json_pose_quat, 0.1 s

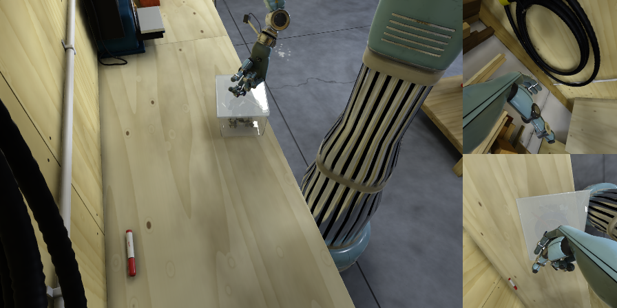R 216 -454 1087, 98 -21 0, 0 0 -100, 27, tips 16 67 127, 25 112 127, 7 110 127, -9 63 71, -21 61 63. L 598 -23 1773, 0 0 -100, -100 0 0, 108, tips 16 -23 126, 25 -155 127, 6 -155 127, -11 -156 122, -28 -156 103. Camera 998 -27 1827, -55 -30 -78, -50 87 1
{"right": {"position": [0.216, -0.454, 1.087], "rotation": [0.444, -0.444, 0.549, -0.551], "gripper": 0.027, "thumb": [0.016, 0.067, 0.127], "index": [0.025, 0.112, 0.127], "middle": [0.007, 0.110, 0.127], "ring": [-0.009, 0.063, 0.071], "little": [-0.021, 0.061, 0.063]}, "left": {"position": [0.598, -0.023, 1.773], "rotation": [0.001, 0.706, -0.708, 0.000], "gripper": 0.108, "thumb": [0.016, -0.023, 0.126], "index": [0.025, -0.155, 0.127], "middle": [0.006, -0.155, 0.127], "ring": [-0.011, -0.156, 0.122], "little": [-0.028, -0.156, 0.103]}}

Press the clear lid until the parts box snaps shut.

{"right": {"position": [0.216, -0.451, 1.085], "rotation": [0.445, -0.444, 0.549, -0.551], "gripper": 0.028, "thumb": [0.016, 0.068, 0.127], "index": [0.026, 0.112, 0.127], "middle": [0.007, 0.112, 0.128], "ring": [-0.009, 0.064, 0.071], "little": [-0.020, 0.060, 0.062]}}
